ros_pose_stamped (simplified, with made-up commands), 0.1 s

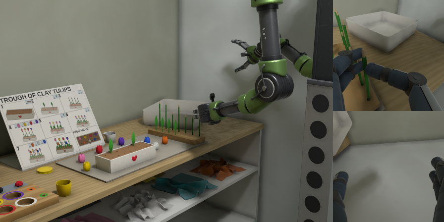R 572 -254 362, 99 -7 -12, 12 0 99, 126, tips 0 -75 146, 12 74 147, -12 74 147. L 473 62 130, 86 -44 -26, -45 -89 -1, 5, tips 0 -22 123, 12 -44 147, -12 -44 147. Base. Camera -872 1472 611, 73 -64 -23, -66 -75 0
right_pose: {position: {x: 0.5720, y: -0.2539, z: 0.3624}, orientation: {x: 0.546, y: 0.512, z: 0.451, w: 0.486}}
right_gripper: {position: 0.1261}
right_thumb: {thumb_x: 0.0000, thumb_y: -0.0749, thumb_z: 0.1456}
right_index: {index_x: 0.0115, index_y: 0.0737, index_z: 0.1467}
right_middle: {middle_x: -0.0115, middle_y: 0.0737, middle_z: 0.1467}
left_pose: {position: {x: 0.4734, y: 0.0618, z: 0.1303}, orientation: {x: 0.772, y: -0.187, z: 0.592, w: 0.139}}
left_gripper: {position: 0.0052}
left_thumb: {thumb_x: 0.0000, thumb_y: -0.0218, thumb_z: 0.1232}
left_index: {index_x: 0.0115, index_y: -0.0442, index_z: 0.1466}
left_middle: {middle_x: -0.0115, middle_y: -0.0439, middle_z: 0.1468}
base: {forward: 0.0000, left: 0.0000, turn_left: 0.000}

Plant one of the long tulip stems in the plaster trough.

right_pose: {position: {x: 0.5718, y: -0.2539, z: 0.3624}, orientation: {x: 0.546, y: 0.512, z: 0.451, w: 0.486}}
right_thumb: {thumb_x: 0.0000, thumb_y: -0.0748, thumb_z: 0.1456}
right_index: {index_x: 0.0115, index_y: 0.0736, index_z: 0.1468}
right_middle: {middle_x: -0.0115, middle_y: 0.0736, middle_z: 0.1468}
left_pose: {position: {x: 0.4767, y: 0.0597, z: 0.1276}, orientation: {x: 0.772, y: -0.188, z: 0.592, w: 0.139}}
left_gripper: {position: 0.0055}
left_thumb: {thumb_x: 0.0000, thumb_y: -0.0212, thumb_z: 0.1236}
left_index: {index_x: 0.0115, index_y: -0.0447, index_z: 0.1465}
left_middle: {middle_x: -0.0115, middle_y: -0.0438, middle_z: 0.1468}
base: {forward: -0.0001, left: 0.0002, turn_left: 0.000}
